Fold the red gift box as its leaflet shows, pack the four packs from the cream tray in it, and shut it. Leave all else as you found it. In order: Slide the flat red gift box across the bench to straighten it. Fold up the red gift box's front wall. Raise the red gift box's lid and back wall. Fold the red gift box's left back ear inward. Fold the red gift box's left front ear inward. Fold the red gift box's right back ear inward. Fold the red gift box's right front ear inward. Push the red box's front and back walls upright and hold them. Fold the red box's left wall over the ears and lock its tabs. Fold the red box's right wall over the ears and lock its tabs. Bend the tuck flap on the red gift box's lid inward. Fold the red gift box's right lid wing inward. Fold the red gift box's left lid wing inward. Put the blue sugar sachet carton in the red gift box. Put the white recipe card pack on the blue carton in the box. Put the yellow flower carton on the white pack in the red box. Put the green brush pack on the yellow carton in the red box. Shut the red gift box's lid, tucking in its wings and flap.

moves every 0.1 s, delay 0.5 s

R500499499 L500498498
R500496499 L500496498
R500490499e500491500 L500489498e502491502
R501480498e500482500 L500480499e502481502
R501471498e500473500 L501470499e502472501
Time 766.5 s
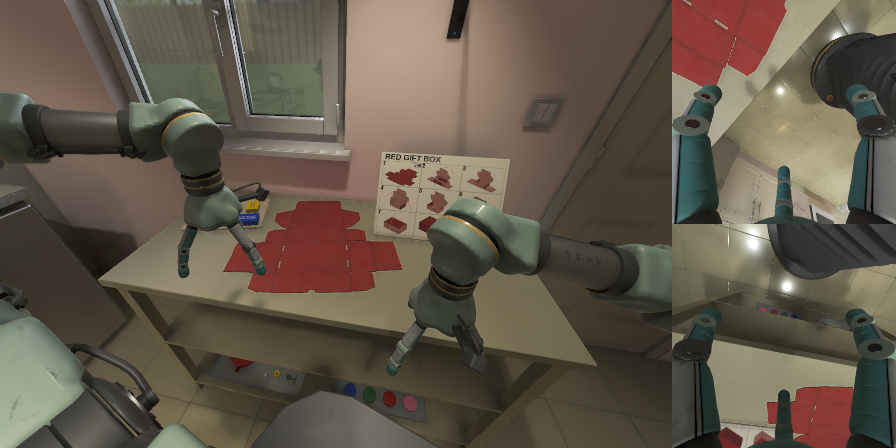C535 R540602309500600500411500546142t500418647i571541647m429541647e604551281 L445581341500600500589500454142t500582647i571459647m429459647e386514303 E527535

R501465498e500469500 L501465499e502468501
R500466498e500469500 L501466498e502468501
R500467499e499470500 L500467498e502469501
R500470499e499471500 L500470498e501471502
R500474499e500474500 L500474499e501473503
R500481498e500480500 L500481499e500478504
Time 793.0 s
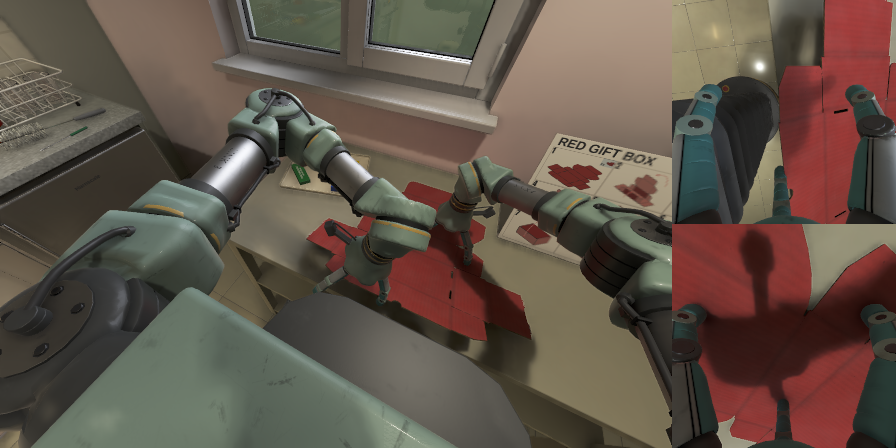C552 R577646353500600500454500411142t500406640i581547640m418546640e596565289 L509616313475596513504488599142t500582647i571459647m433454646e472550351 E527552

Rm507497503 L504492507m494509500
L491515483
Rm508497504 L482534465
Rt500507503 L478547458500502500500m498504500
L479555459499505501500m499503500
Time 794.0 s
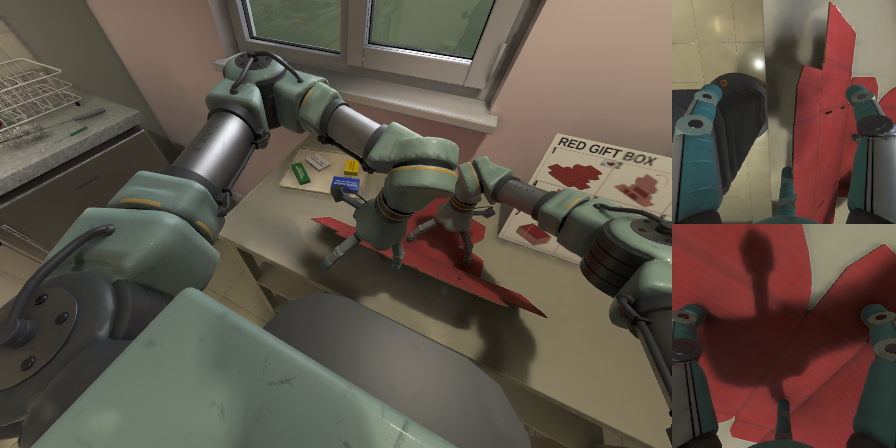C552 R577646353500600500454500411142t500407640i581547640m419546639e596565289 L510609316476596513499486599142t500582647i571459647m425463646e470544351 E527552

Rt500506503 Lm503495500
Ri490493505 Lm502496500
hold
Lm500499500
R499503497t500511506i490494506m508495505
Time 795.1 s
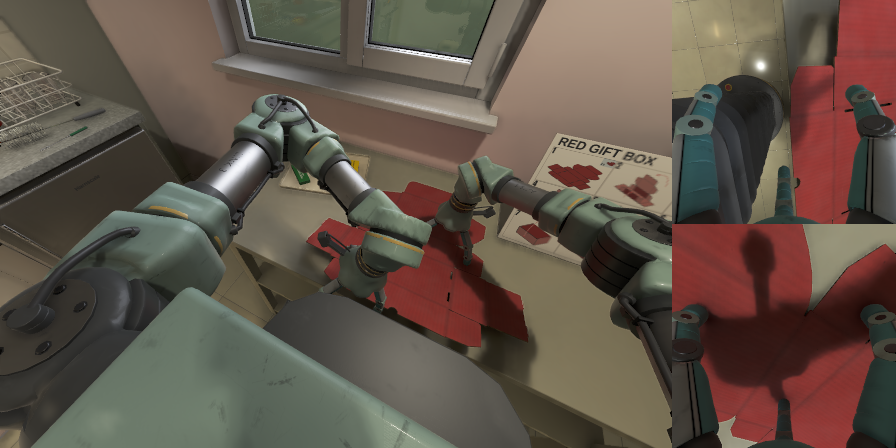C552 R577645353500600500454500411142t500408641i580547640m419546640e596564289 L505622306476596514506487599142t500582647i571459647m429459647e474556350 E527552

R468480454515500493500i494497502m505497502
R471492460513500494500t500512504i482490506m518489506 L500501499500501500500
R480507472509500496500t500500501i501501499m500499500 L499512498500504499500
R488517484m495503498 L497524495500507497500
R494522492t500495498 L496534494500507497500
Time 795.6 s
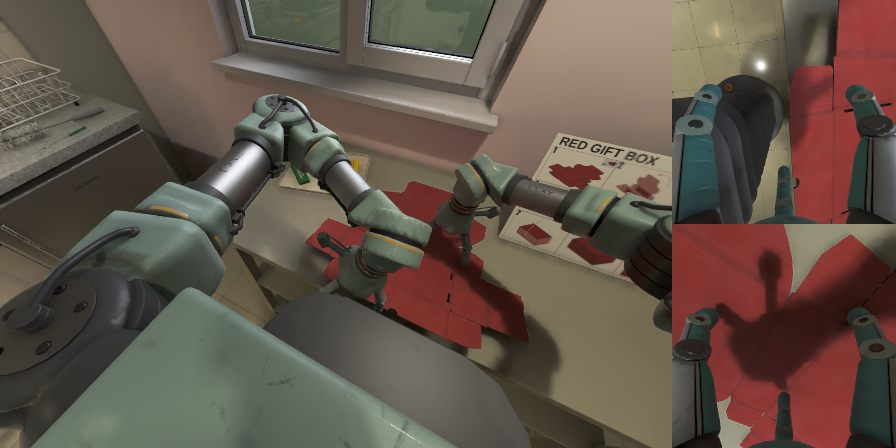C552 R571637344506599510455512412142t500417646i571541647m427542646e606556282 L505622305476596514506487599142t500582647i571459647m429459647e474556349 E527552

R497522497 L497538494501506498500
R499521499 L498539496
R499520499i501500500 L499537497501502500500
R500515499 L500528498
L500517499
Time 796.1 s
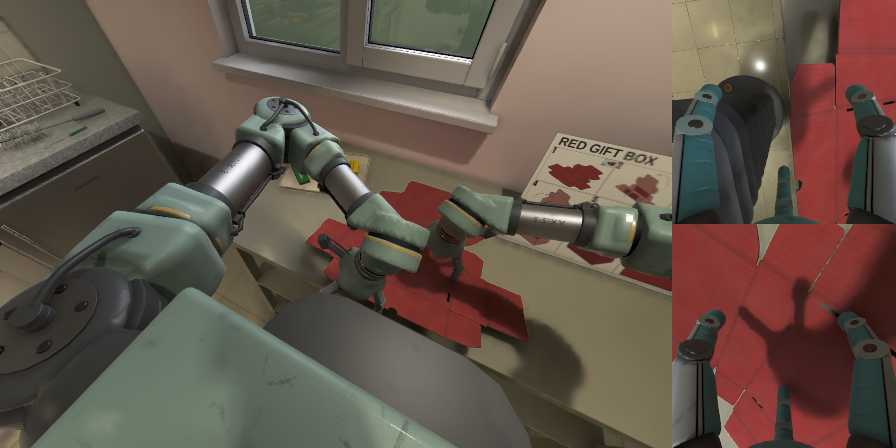C552 R563635334513596524456527414141t500420648i567539648m433538648e609555280 L505624305477596514508487599142t500582647i571459647m429459647e474557349 E527552

hold
Ri498500501
hold
hold
Rm499501500 L502503505504501500500
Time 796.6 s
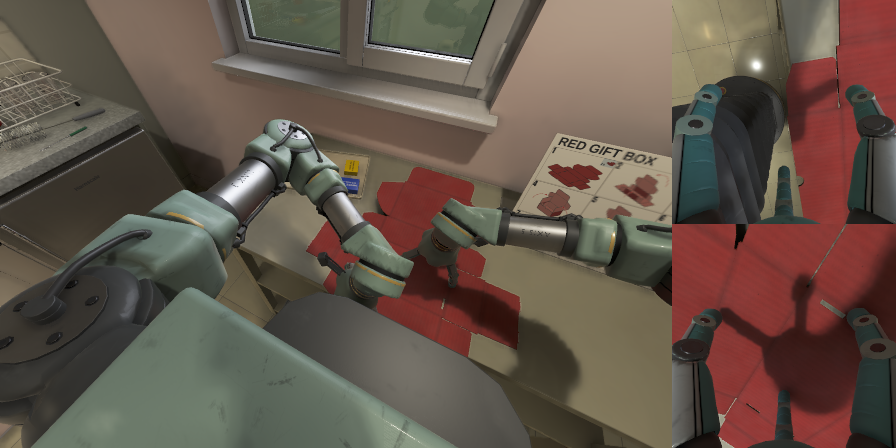C552 R562641334512596525456527414142t500418646i572541646m429541646e608560281 L504639304479596516513486598142t500582647i571459647m429459647e475567348 E527552

Ri497501501 L505507511507502500500
Ri497501502 L507507516507502501500
Ri496501502 L508504517
L506496513
L505489509
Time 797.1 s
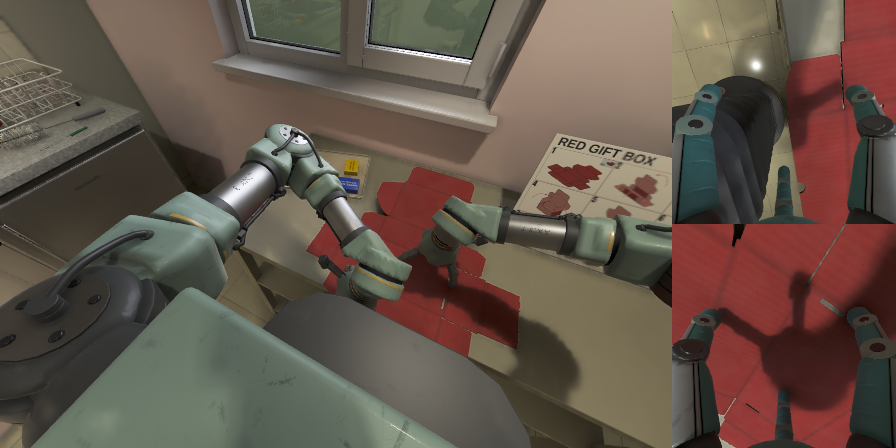C552 R562641334511597523456525414142t500418646i572541646m429540647e608560281 L505641304479596516513486598142t500582647i571459647m429459647e475568348 E527552

L505481508501499499500m500505501
Ri496501501m499502500 L505474508502498499500m498509502
L505469510502494498500m498511502
L506465512502489497500m497513502
Ri495501501m499503499 L507465515502484496500m497514502
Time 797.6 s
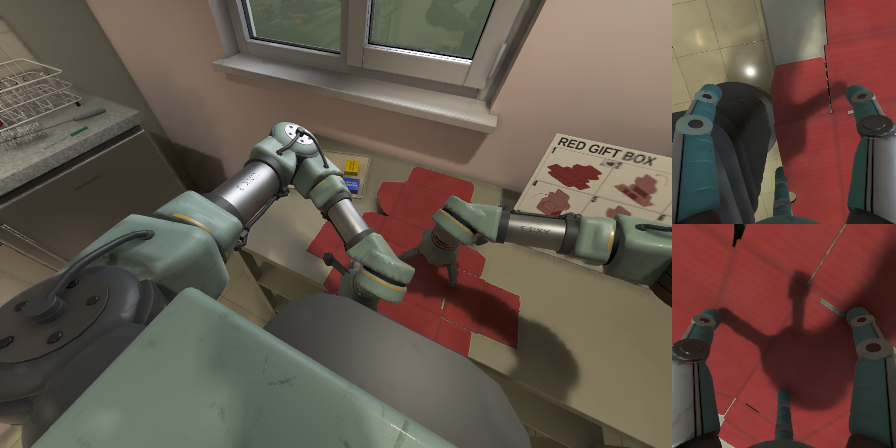C552 R562641334511597523456525414142t500418646i572541647m429540647e608560281 L506642309479595523517481597142t500582647i571459647m430453646e477566348 E527552

L510468519501483495500m496515501
Rm499504498 L512476526499486494500m494515501
Rm499505498 L513485532497490492500m494515500
L514495537497494489500m494512500
L515503538498497487500m495509500
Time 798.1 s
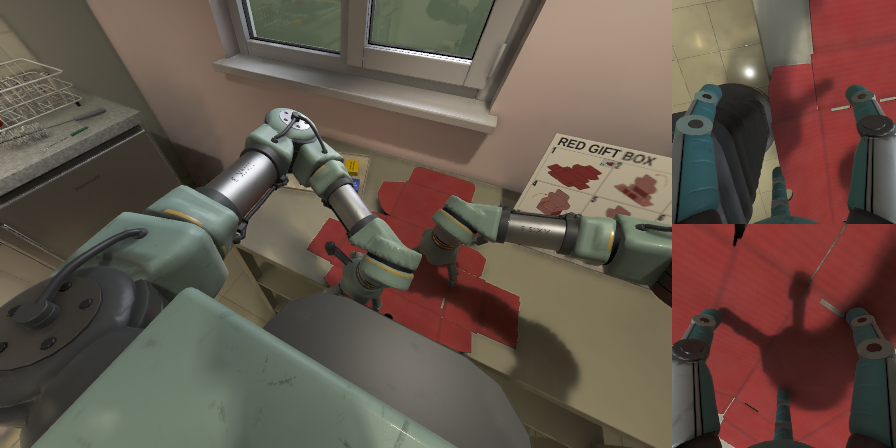C552 R563641334511597523456525414142t500418646i572541647m429539648e608560281 L508633312479595523513480597142t500582647i571459647m433451646e476559350 E527552

Rm499505499 L515510537500499487500m497506500
L515514535502499488500
Ri494500502 L514516531503499491500m498505500
L512517526503499493500m498504500
Rm499505499 L509516520503499496500
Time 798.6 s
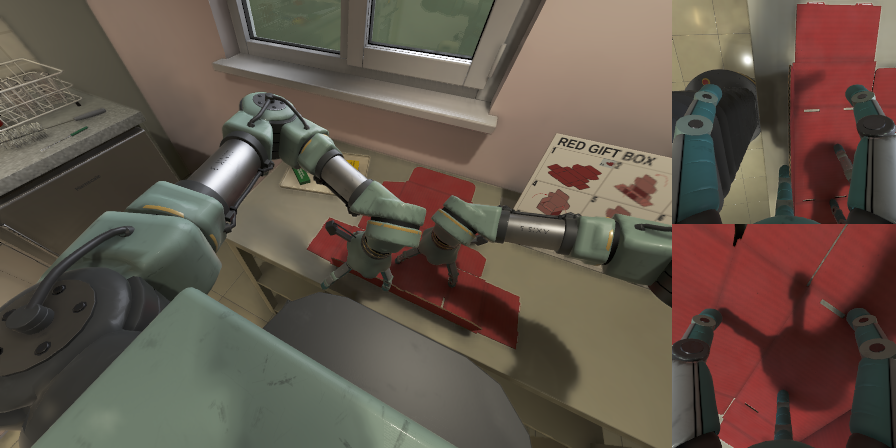C552 R563641334511597523456525414142t500418646i572542646m429540646e608560281 L512626321485597518499482598142t500582647i571459647m428462647e464556352 E527552

L507514515m498503500
Ri494499503 L506512511m498505500
Rm499506499 L505511508
L504510506m496508500
Ri493500502 Lm496510500
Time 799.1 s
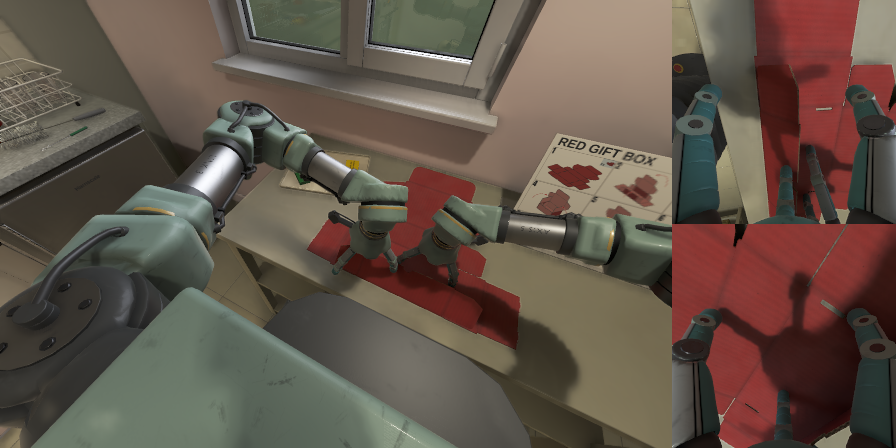C552 R563641334511597523456525414142t500418646i572542646m429540646e608560281 L517632332498598519497481598142t500582647i571459647m428461647e457560352 E527552

Rm498507498 Lm495510500
L502506502
Ri492500502m498508497 L499497495502496505500m494511501
L494487485501496507500m494512501
L488477472500496511500m494512501
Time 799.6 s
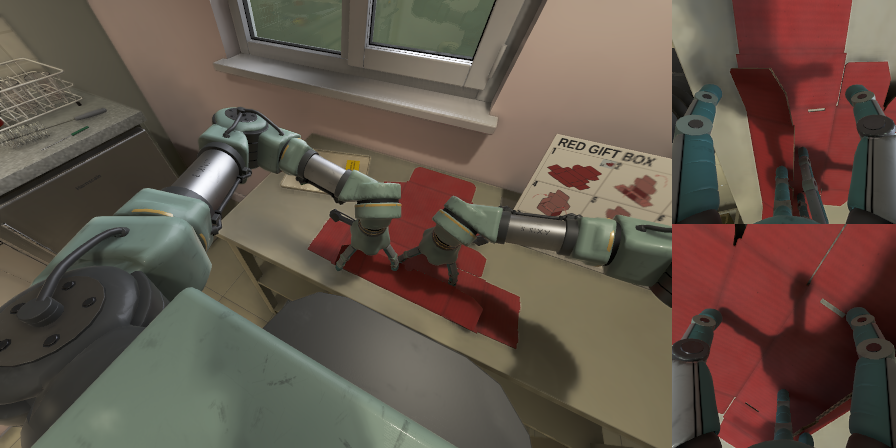C552 R563641335511597523456526414142t500418646i572541647m430540647e609560282 L519633335503598518499482598142t500582647i571459647m431456646e455562353 E527552

L484469460500496514500m495510500
Ri492499503 L480465451501496516500m498507500
L478465450503497516500m498504499
Ri492498504 L483474462503498513500m499502499
Ri492497504 L489484477m500499500
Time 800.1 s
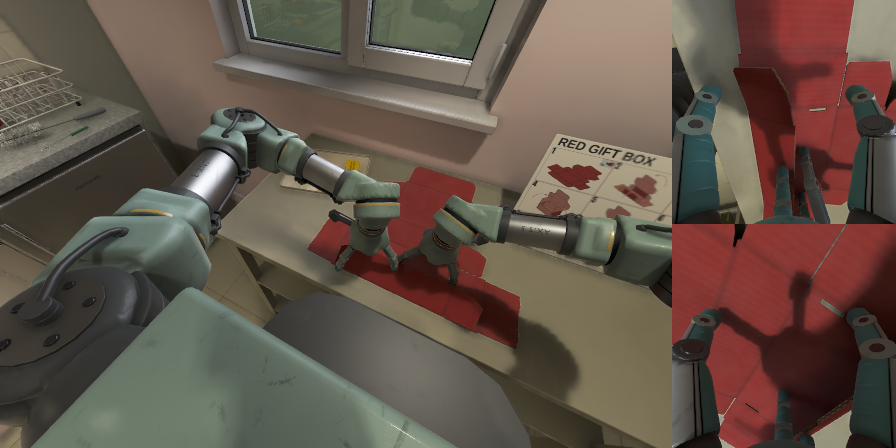C552 R563641335511597523456525414142t500418646i572542646m429541646e609560281 L518632333501598518498482598142t500582647i571459647m428461647e456560352 E527552

Rm500505499 Lm503493500
Rm501504500 Lm504492501
Lm504492500
Rm503502501
Rm504500502
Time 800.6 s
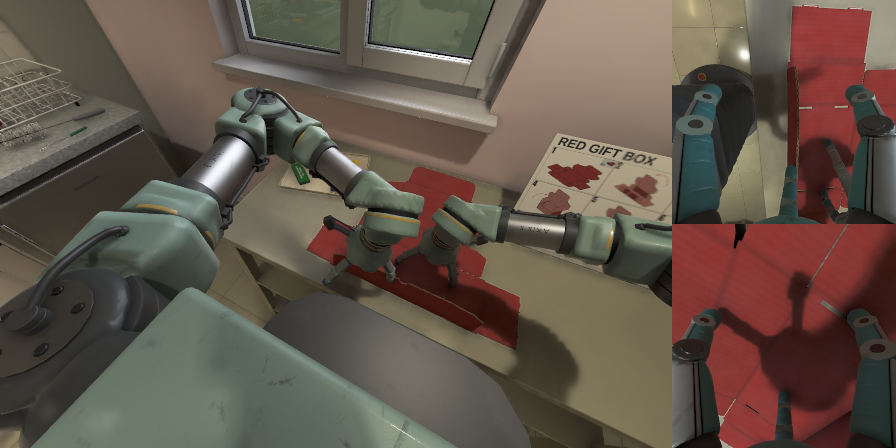C552 R562641334512597522456525414142t500418646i572542646m428542646e608560281 L510620317483597520498480598142t500582647i571459647m424469646e470552351 E527552

Ri491498503m505500502
Rm505499502
Rm506498502 L501499499
Ri490499503m507498503
Rm507498503
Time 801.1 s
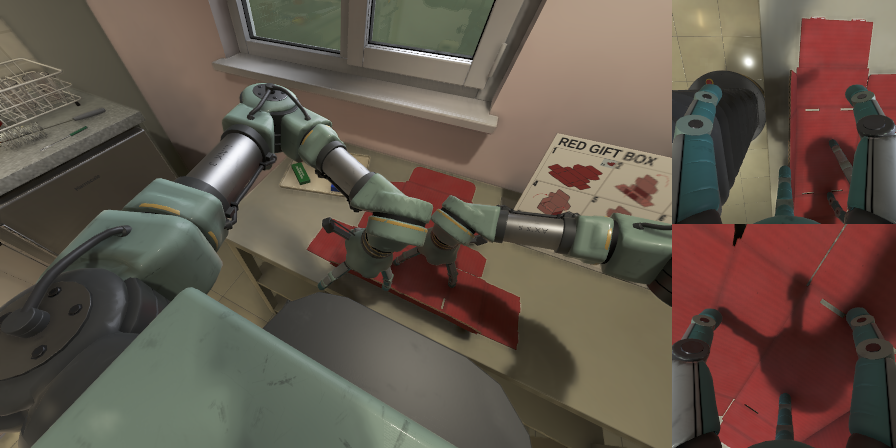C552 R562641334512597522456525414142t500418646i572541647m426545645e608560281 L509619315481596520498480598142t500582647i571459647m429459647e471552351 E527552

Rm508497503
hold
Ri489500503m509496504 L500500499
Rm510496504
Rt500509500i489496500m511494502 L500491499
Rt500512500i488495500m513492502 L500475499
R502507498t500511500i488495501m510494502 L504466512500496498500
R503496498t500508500i484494503m507497504 L510469532500488495500
R510492492502504500500i487496504m514494504 L517480555500480492500
R522492480499509502500i488496503m518492504 L522492573500474489500
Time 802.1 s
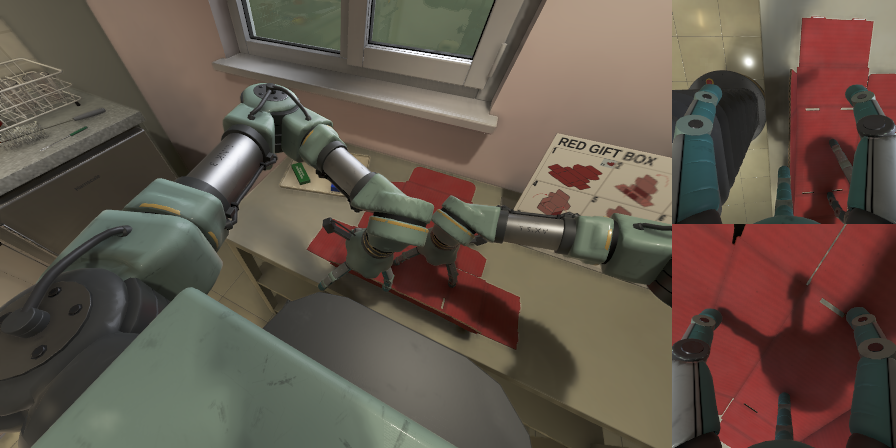C552 R562641334512597522457525413142t500418646i572540646m426543645e608560281 L510620315481596520498480598142t500582647i571459647m429459647e471552351 E527552

R533494468496515504500t500497501i489495503m513494504 L524500582500471488500
R541496459494519506500t500509502i478488502m520489504 L524505586500469487500
R544499455493520507500t500521501i467481499m530483501 L525507587501468487500
R546501454493521507500t500495499i504502499m497502498 L525508589501468486500
R546502454492520507500t500492498i513507499m492505497 L525508589501468486500
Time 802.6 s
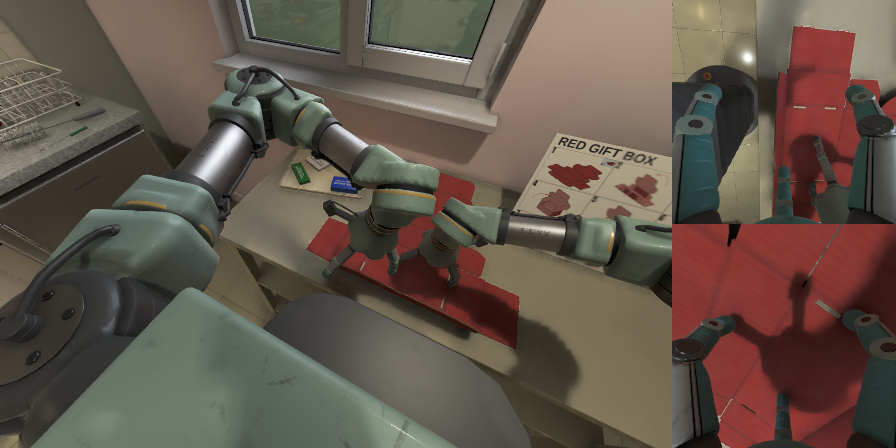C552 R563641332512597523455525414128t500434647i563536646m433538646e610559279 L513610324483597517485480597142t500582647i571459647m429459647e463545352 E527552

R546502455492521507500t500490498i519511499m485509498 L525509590501468486500
R546502455492520507500 L525511587501469487500
R546503454492521507500m497502499 L524515582501471488500
R538505461493517506500 L522522570500476491500
R525510473e511503474 L518532554499484494500
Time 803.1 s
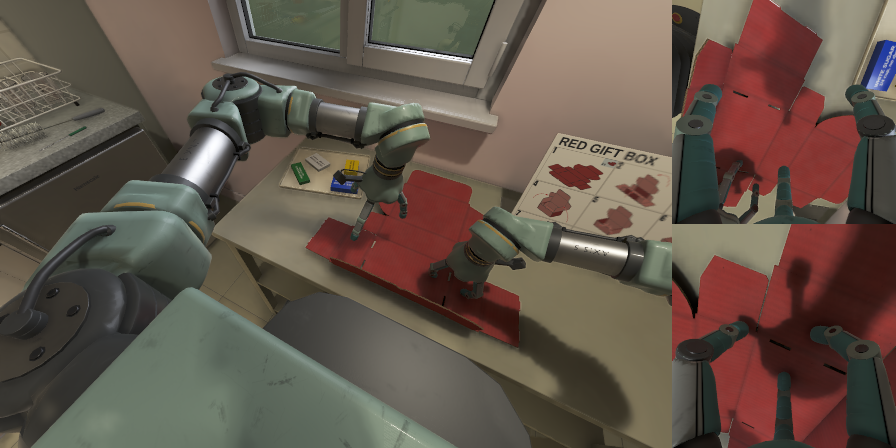C552 R579640317508599513434515426094t500439648i544525648m453527649e624560263 L523612357494599512445487583142t500582647i571459647m429459647e456551352 E527552

R512512486498506502500 L514540537498491498500
R504513494 L510543523497496500500
R501512497 L506542512496499502500
L504539505496500503500
Rm499499501 L502531500496500503500
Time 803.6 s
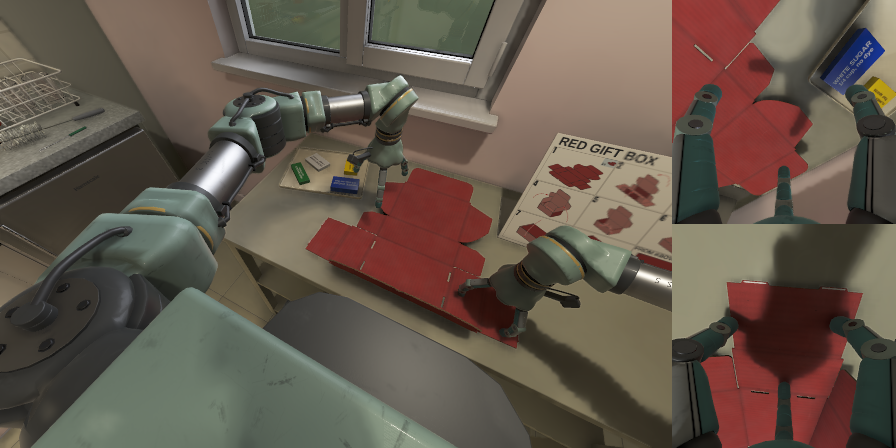C552 R595642301501600501417502445114t500435647i556533647m444533647e633561244 L532618388504599511417498556142t500582647i571459647m429459647e468558350 E527552

Ri502501501 L501520499
hold
Rt500499500
R500512497
Ri503500501m498498501
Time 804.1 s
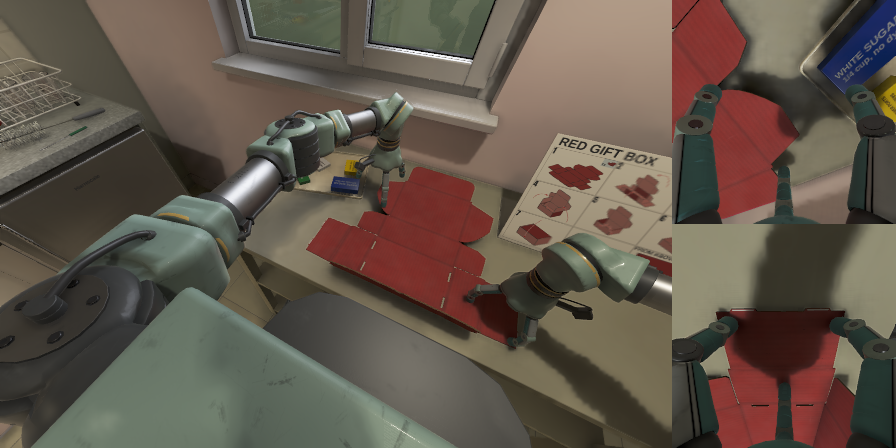C552 R597643299500600500415499448114t500435647i556532646m444533646e634561244 L536633397503600506415500552142t500582647i571459647m429459647e484566346 E527552

hold
L498498497499500500500
L496498496497500502500
Ri504501501 L494496494496499502500
L494495491
Rm497498500 L493489489
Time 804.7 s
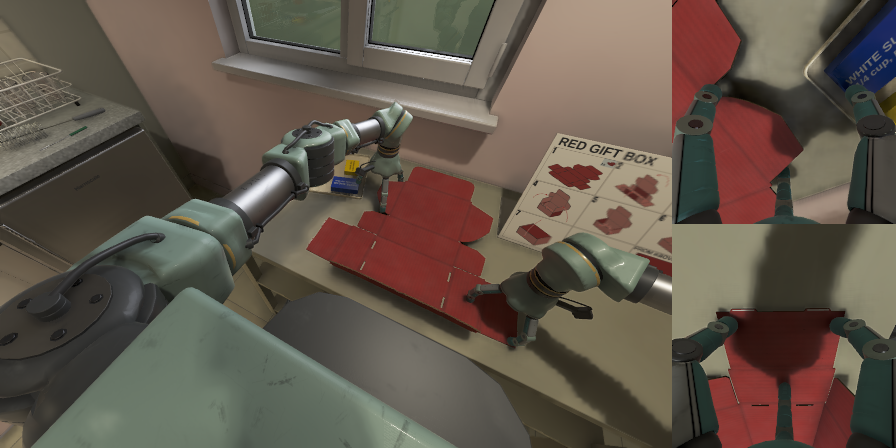C552 R597643299499600500415499447114t500435646i556532646m444533647e634561244 L536637397502600504415500552142t500582647i571459647m429459647e487567344 E527552

L493480488
L491467486500502500500
Ri505501500 L488453481500504500500
L483443474499506500500
L479439467499507500500m504501502
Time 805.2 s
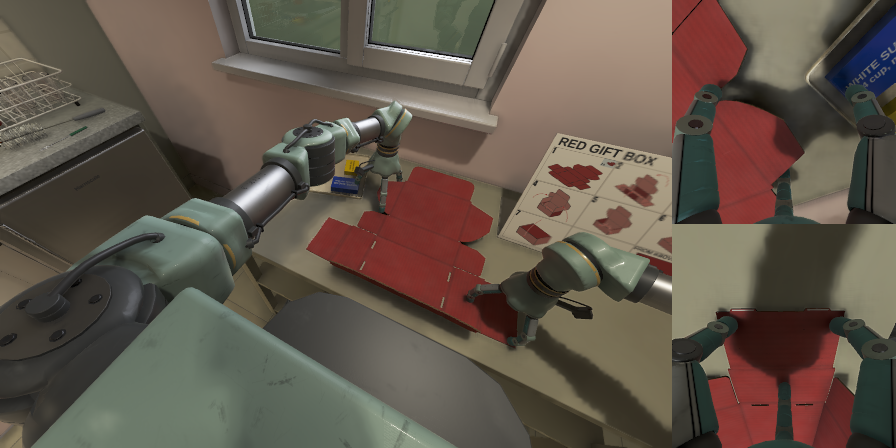C552 R597643299499600500415499448114t500435646i556532647m444533647e634561244 L534636395500600501414500551142t500582647i571459647m429459646e485566345 E527552

Ri505502501m496497501 L475442460499508501500m505501502
L472448454499508501500
Ri506502501 L468455451499512501500m507501503
R501512497501500499500i506502500 L465462451499518501500
L463470454499525501500m508501503
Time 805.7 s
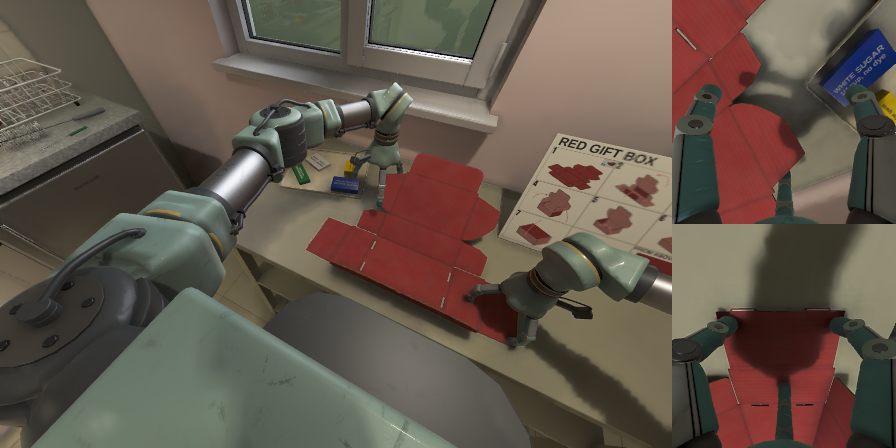C552 R597643299499600500415499447114t500435646i556532646m444533646e634561244 L530620388501600501416500555142t500582647i571459647m426459645e470557351 E527552

Rt500499501m495497500 L462477456499529501500m509501503
Ri507503500 L464485458499532501500
L465492459499533501500m507500502
Ri507503499 L468499460499533501500
Rt500499500 L470505461500533501500m504501502
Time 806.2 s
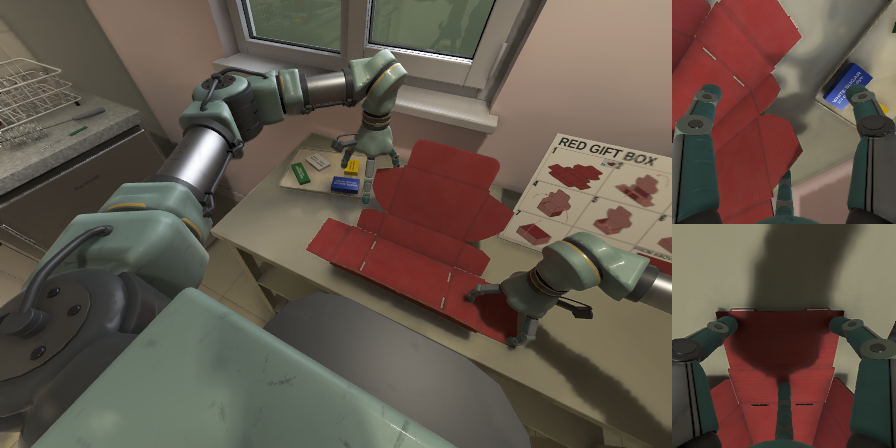C552 R597643299499600499415499447114t500434646i556532647m444533647e634561244 L520603373501600501425500566142t500582647i571459647m426459646e454549352 E527552

Ri507503499m498498500 L473511462500532501500m502501501
Rt500499499i507503499m499499500 L476518463500533501500
Rm500499500 L478525462499528501500m501500501
Rt500498499i507503499m501499500 L478532460499521501500m501500500
L479535460499513500500m501500500
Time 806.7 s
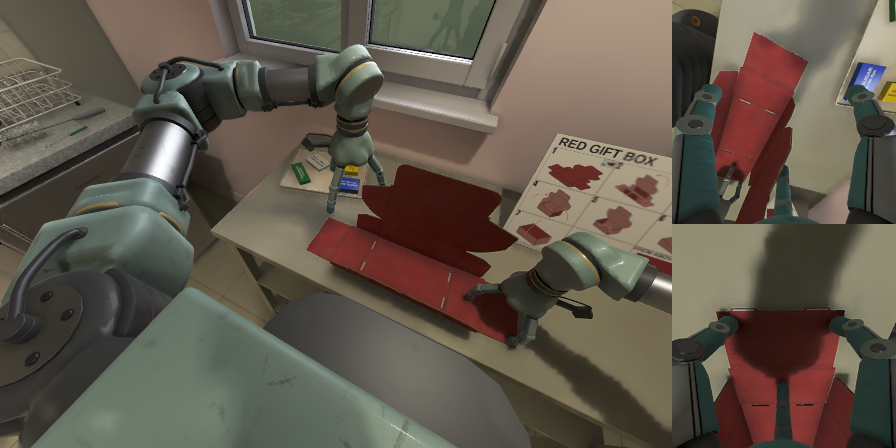C552 R598643300500600500415500448115t500435647i556532647m441532647e635561244 L505599356501600500461500592142t500582647i571459647m432459647e435544350 E527552

Rt500498500m502499500 L481535463500507500500m500499500
Rm502499501 L486528471m500499500
Lm499499499
Rm503499501 L497508490
Ri507503500 Lm500498499
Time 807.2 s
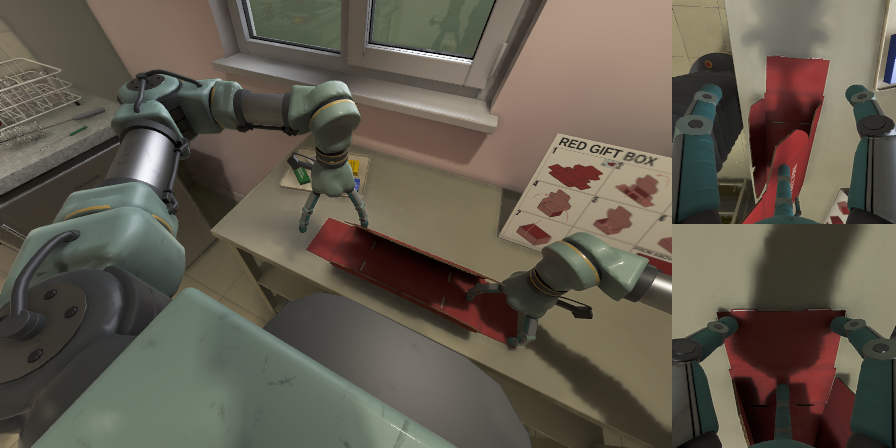C552 R598643300500600500415499448116t500435646i557533646m441532646e635561244 L497607344500600500492500600142t500582647i571459647m431460648e428547349 E527552

Rm503499501 Lm500497499
Rt500498501
Ri506502501m504499502 Lm500496500
L506489509m500496500
L515472526
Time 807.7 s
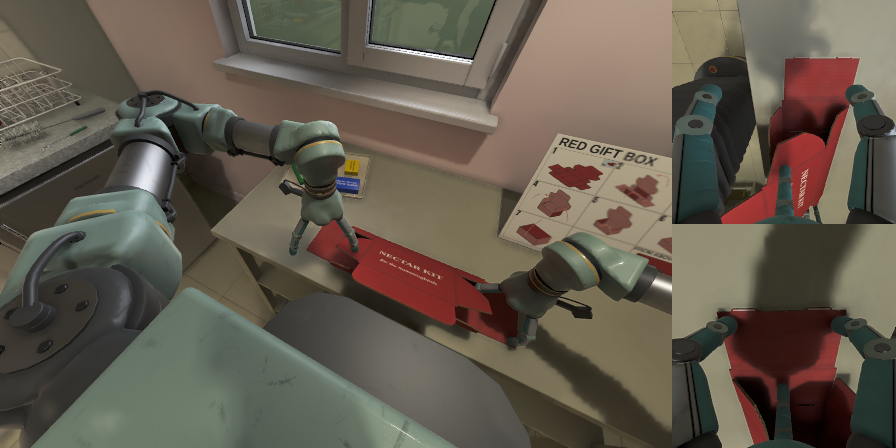C552 R598643300500600500415500448116t500435646i557533646m441533646e635561244 L492616335500600500496500600142t500582647i571459647m430461647e423554347 E527552

Rt500499500i503501500 L525458547
Rt500505500i494497501m508496501 L532454566
Rt500510500i487493501m515492501 L533461579
Rt500514501i482490501m520490501 L530475588m501501500
Ri484491501m518491501 L523492591
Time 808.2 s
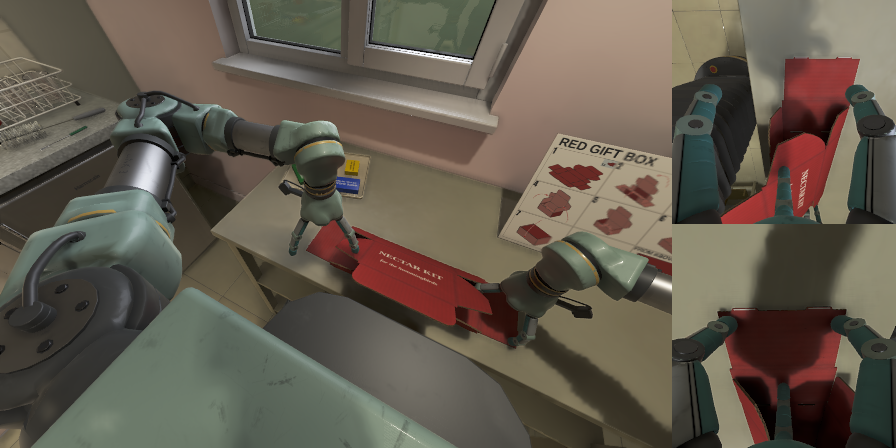C552 R598643300500600500415499448116t500434647i558533647m442533647e635561245 L493614337500600500496500600142t500582647i571459647m429457646e424553347 E527552

Rt500508501i488493501m511494501 L516509590m500502500
R500507497t500503500i493496501m505497501 L505526583
R500498497t500501500i496498501m502499501 L495540571
R490493503t500499500i498499501m500501501 L488552552502500502500
R472491514t500498500i500500501m499502501 L487561528504500505500
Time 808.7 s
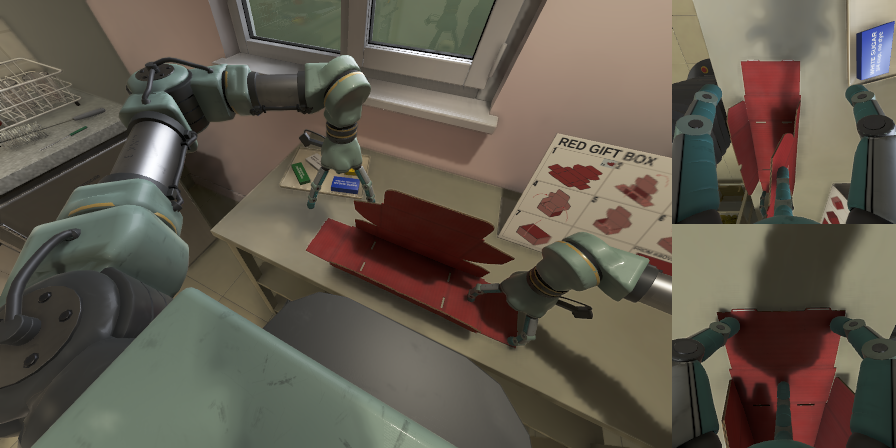C552 R598643300500600500415500448109t500438647i555532647m446530647e635561244 L503602362500600499496501600142t500582647i571459647m429457646e433544350 E527552

R454491525t500497500i502501500m498502500 L492564508505500507500
R442492530t500495499i505502499m495503499 L497561494506500508500
R438496532 L505553487
R438498532 L514541482503500504500
R438499532 L516528483
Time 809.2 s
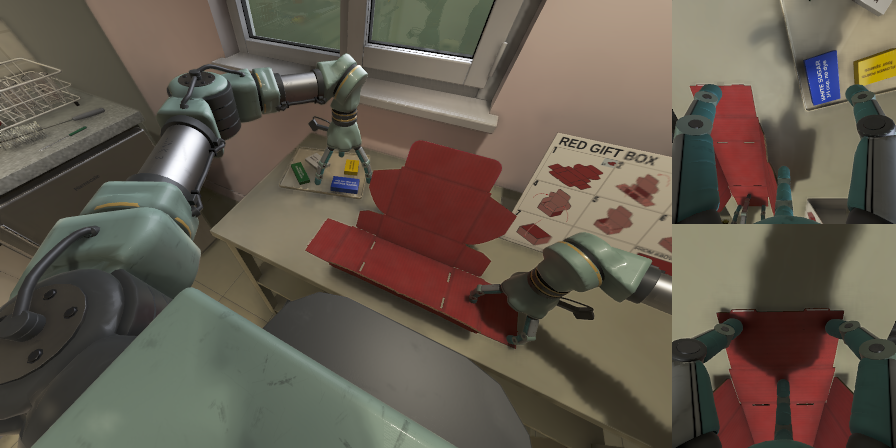C552 R595642300499600500415499448104t500439647i552530647m448530648e633560245 L503616391499600500496500600142t500582647i571459647m429459646e445550351 E527552

R438499531i501501500 L513516487
R447502525
R464508516
R481513508
R493515502
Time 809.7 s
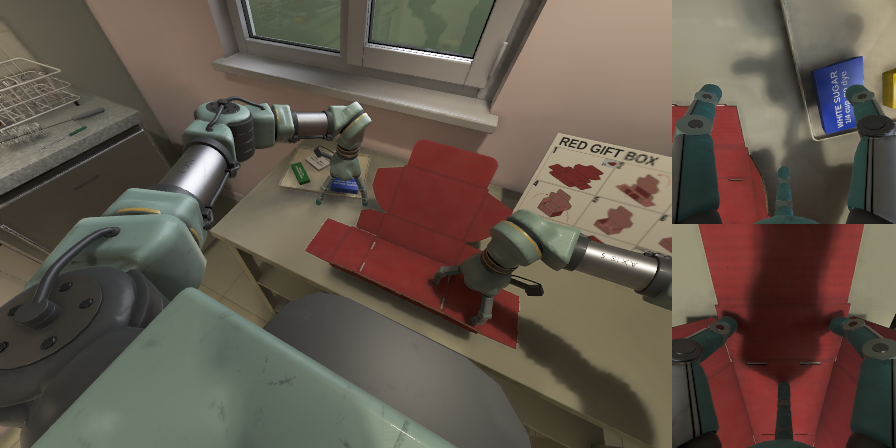C552 R573641312500600500415500447114t500434646i556532646m444533647e622563265 L505635388491599505497495600142t500582647i571459647m429459646e450560351 E527552

R499512500
hold
R501511498m497500500
Ri498500501
Rm496501501
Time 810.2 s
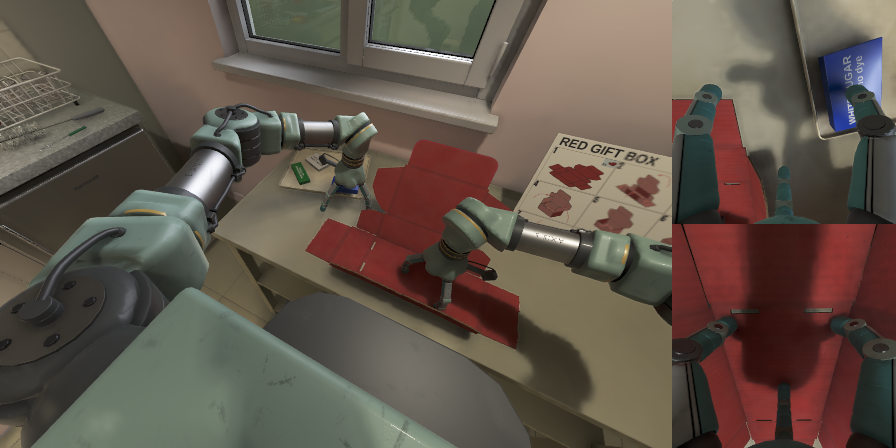C552 R560643319500600500415500447114t500434646i557533646m445532646e612567275 L507637386491599505496495600142t500582647i571459647m429459646e451561351 E527552

Rt500501501i498500502
Ri497500502m495501501
L495500491
Rm494500500 L486503475
L480504465
Ri496499501m493500499 L479504464
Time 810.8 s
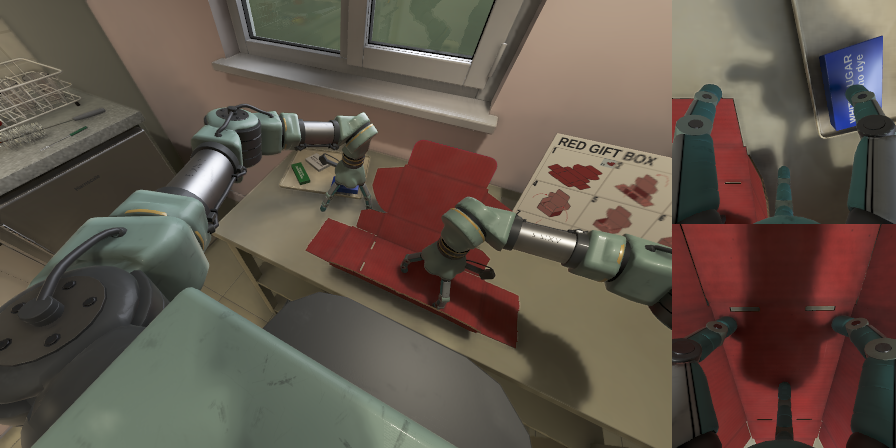C552 R560643320499600500415499447115t500434646i558533646m446533647e612567276 L507637386491599505496495600142t500582647i571459647m429459646e452562352 E527552

L482501466
Ri496499502m493501500 L484498466
L489492465
L496486464
L508480467500500500500
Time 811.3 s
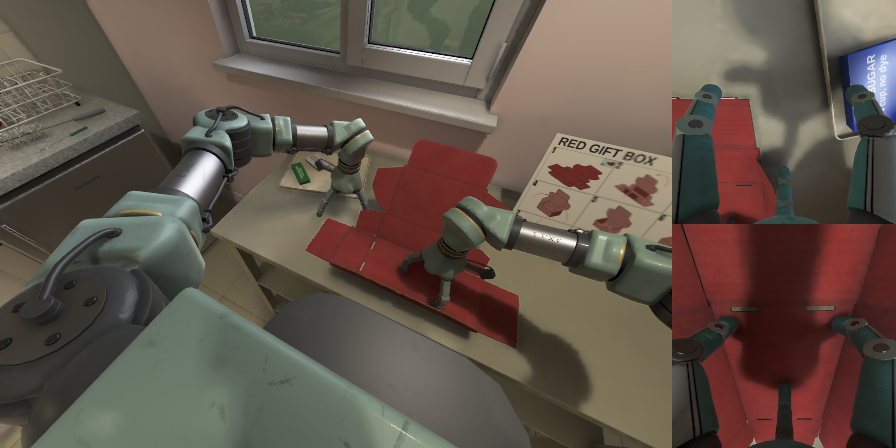C552 R560643320499600500415499447114t500435647i558533646m446533647e612567276 L503638380491599505496494600142t500582647i571459647m429459646e447562351 E527552

Ri495499501 L521477470
L532480474m500498500
L539488476
L541498480
L542507486
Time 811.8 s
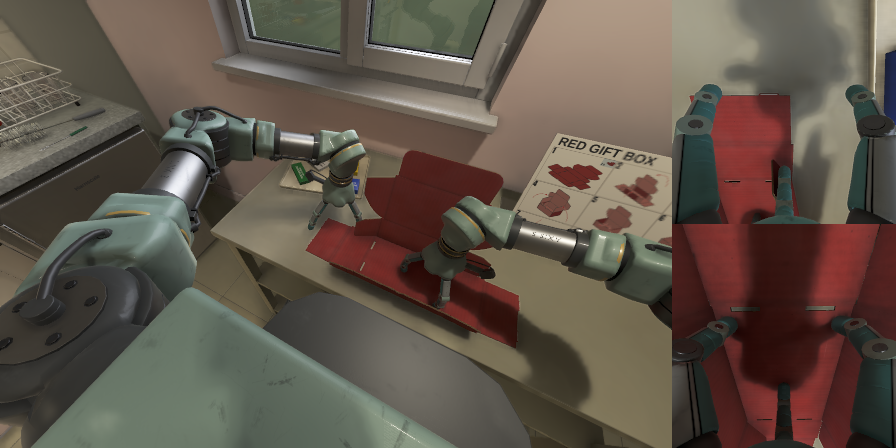C552 R560643320499600500415499447116t500434647i558533647m443533647e612567276 L499636366491599505496494600142t500582647i571459647m429460647e437561350 E527552

Ri494498501m495501499 L539513493m498498499
L535517500m497498499
L515509503
Rt500501500 L483493501m497499499
Ri493498502 L454487498m498500499
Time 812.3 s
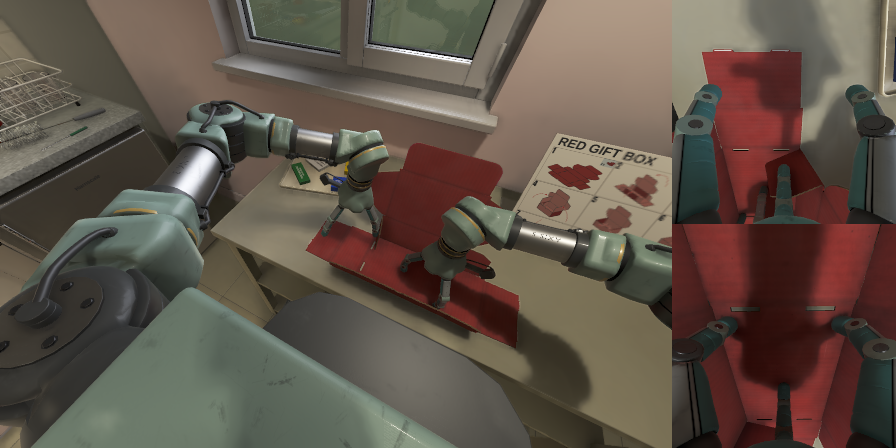C552 R560643320499600500415499447116t500435647i558533646m443533647e612567276 L512632358491599505496494600142t500582647i571459647m431459648e449560352 E527552

Rm497500500 L436493496
L431506494
Ri493497502 L431514493m500501500
Rm498500501 L433516488m501501501
L434514480
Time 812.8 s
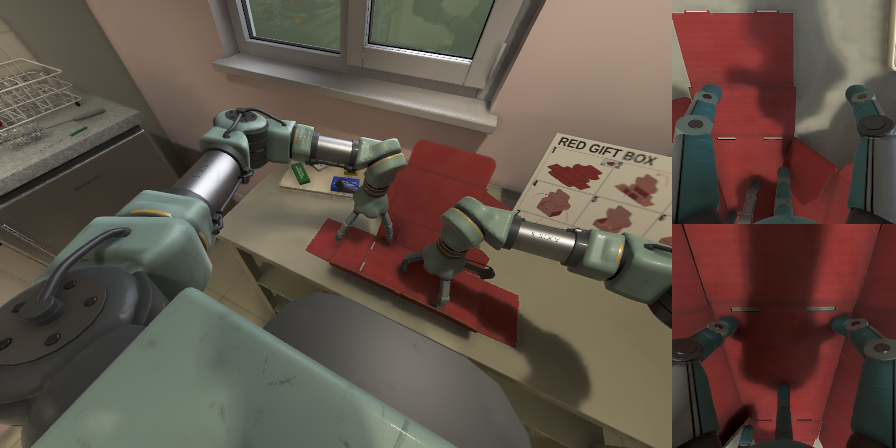C552 R560643320500600500415500447117t500435647i558534646m442533646e611567276 L515633358491599505496495600142t500582647i571459647m428457646e451561352 E527552

Ri492497502 L438509471m501501500
L444505461
Rm499500500 L453502453
L461500447
Ri491497502 L479499449
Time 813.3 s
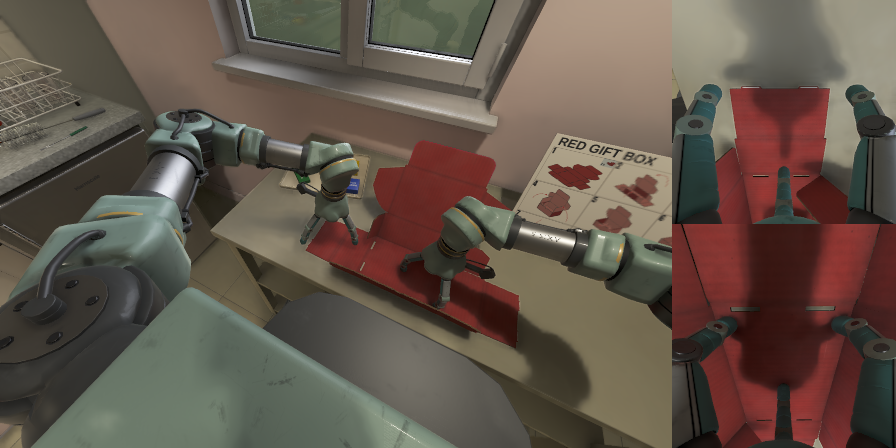C552 R560643320499600500415499447117t500434646i558533646m442533646e612567276 L489637354491599505496494600142t500582647i571459647m428458647e427562348 E527552

L503500458
L523500478
Rm500501501 L533500503
Ri490497502 L533498524
L529495534
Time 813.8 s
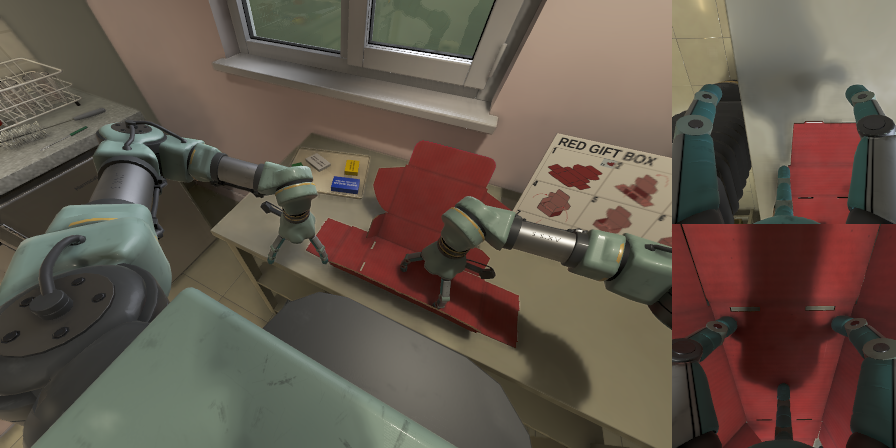C552 R560643320499600500415499447117t500434646i558533646m442533646e612567276 L472639340491599505496494600142t500582647i571459647m429459647e411563341 E527552

L528492533
L531488527
L536483517
Ri489497503m501500501 L540481506m499500500
L542484494
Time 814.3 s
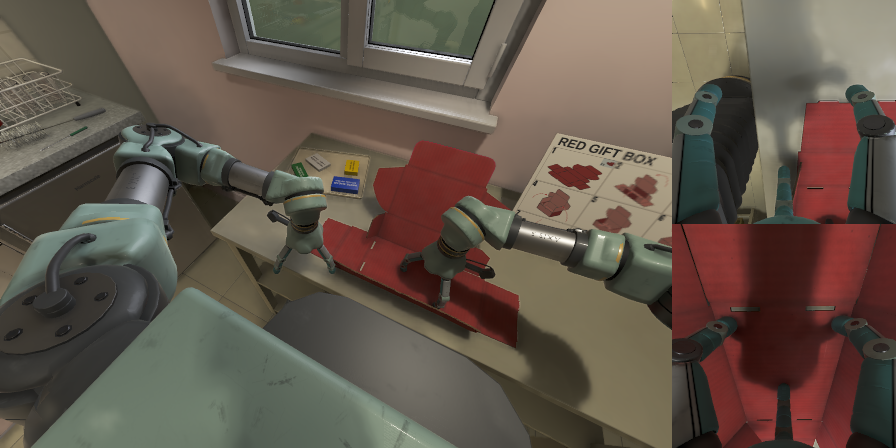C552 R560643320499600500415499447117t500434646i558533646m442533646e612567276 L481639338491599505496495600142t500582647i571459647m429459646e419565344 E527552

L543490485
Ri488497502 L540498477m497500500
Rt500502501 L535505472m497500499
L527511468
Rm502500501 L518514468m497499498
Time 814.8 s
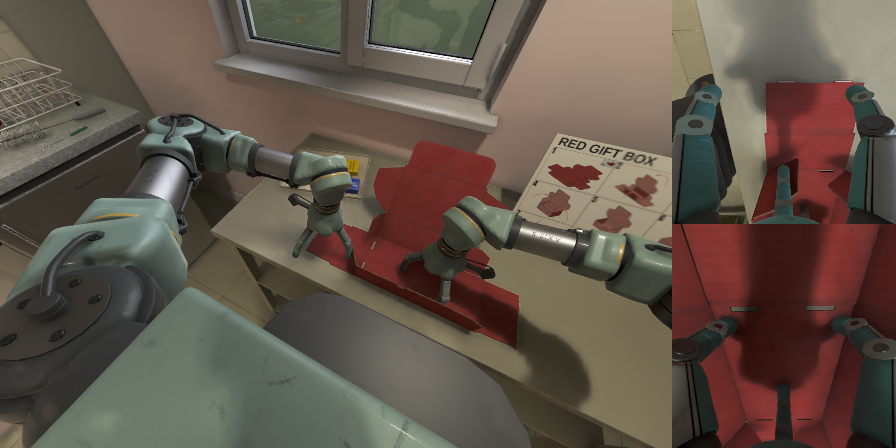C552 R560643320499600499415499447117t500434646i558533647m442533647e612567276 L494634344491599505496495600142t500582647i571459647m431459647e431563349 E527552

Ri488496501 L508509481m497498498
L498499505
L484489526m498497499
Ri487496501 L469485537
Rm503500500 L464487533m501498500
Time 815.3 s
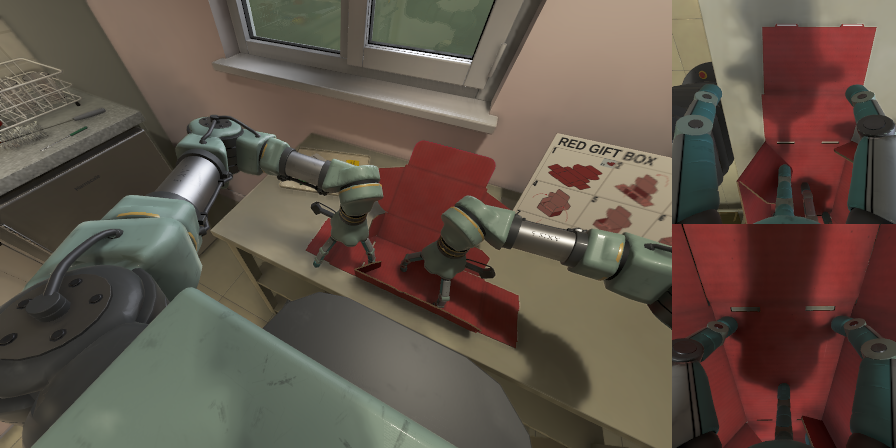C552 R560643320500600499415499447116t500435647i558533647m442533647e612567276 L505635336491599505496494600142t500582647i571459647m430461647e443565351 E527552

Rt500501500 L472491521m502500501
Lm502501501
Rm504499501
Ri486496502
Rt500502500
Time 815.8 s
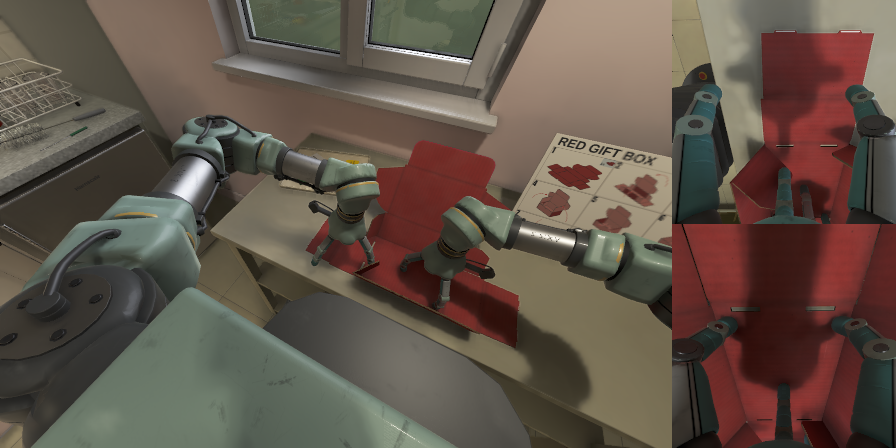C552 R560643320500600500415500447116t500435647i558533646m442533647e612567276 L500633341491599505496495600142t500582647i571459647m427458646e437564350 E527552

hold
Ri486495502m505499502
R501508498t500498501i489497503m501502502 L500496500t500496500i496502500m504503500
R502497497t500489501i498502504m493507502 L499481501t500488500i489506500m511506500
R507486496500499499500t500483501i503506505m487510501 L498464502t500489500m510506500
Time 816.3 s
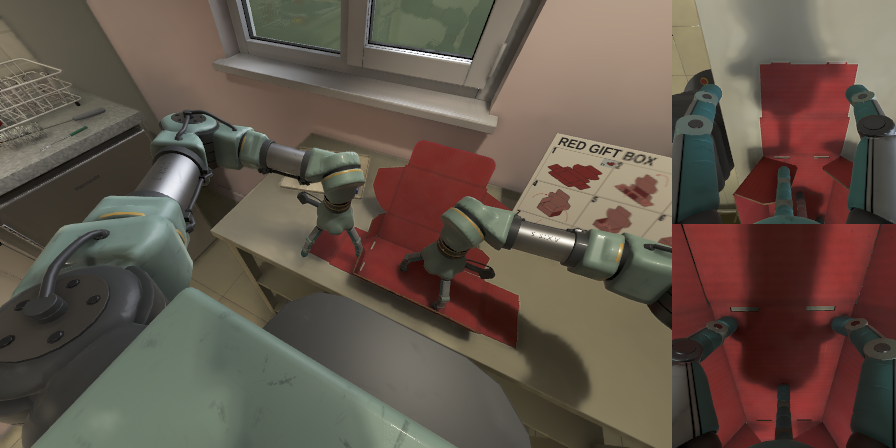C552 R560643320500600500415500447117t500434646i558533646m442533646e612567276 L496632343491599505496495600142t500582647i571459647m428459647e433562349 E527552

R525481487499499497500t500487500i506507503m485510499 L504454500t500491499i492505499m509505499
R545479476499499495500t500494499i509506500m494503499e528475475 L514453495499500499500t500494499i492505499m509505499
R563482467498499493500i508502497m500499499e536474464 L531466488499500498500t500495500i491505500m510506500
R572487461497500493500i507501497m501498500e538475457 L548481484498500497500t500494500i490506500m511506500
R576493460497500494500 L559493482498500496500t500493500i491505500m505503500
R577496460t500501500i503500498 L564499481497500496500t500492500i496502500m504503500
